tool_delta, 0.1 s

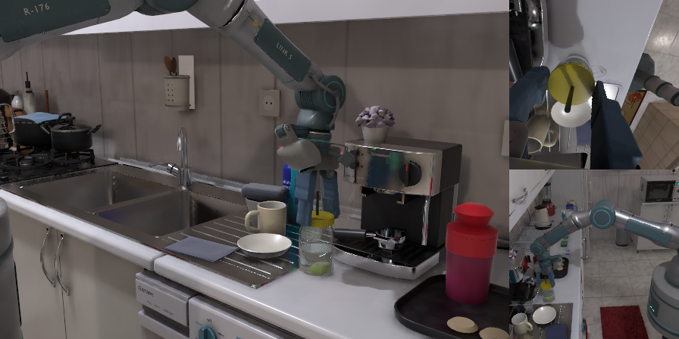R 102 316 991, -10 99 -9, -74 -14 -66, 68. Camera 439, 0 21 98, 100 0 0

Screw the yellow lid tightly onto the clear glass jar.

R487500515496494537484
